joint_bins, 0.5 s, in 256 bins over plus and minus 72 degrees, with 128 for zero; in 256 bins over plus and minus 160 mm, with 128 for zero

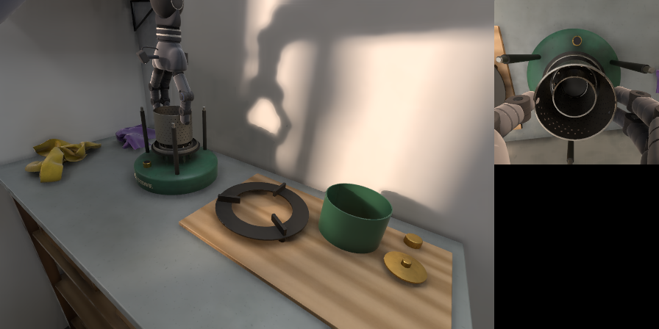R joints 129 -3 -114 85 -66 42 100, 727 225 1044, -1 2 -100, 19 98 2, 97, tips 0 -63 177, 15 57 178, -15 56 178. Torso joints 529. Camera 266 -331 1239, 75 48 -45, 56 -82 6

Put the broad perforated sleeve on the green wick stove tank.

127 128 128 129 128 126 129 137 128 128 128 128 128 128 128 128 128 128
